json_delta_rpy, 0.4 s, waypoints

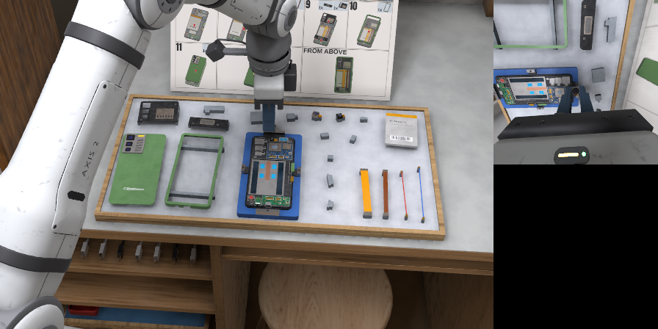R 632 -194 60, 0 -1 -100, 98 17 0, 14. Base. Camera -281 -346 912, 68 14 -72, 19 -98 -1

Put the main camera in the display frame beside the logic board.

{"arm": {"position": {"x": -21.8, "y": 11.3, "z": -9.6}, "rotation": {"roll": 0.3, "pitch": 0.3, "yaw": -3.3}, "grip": 0.00}}
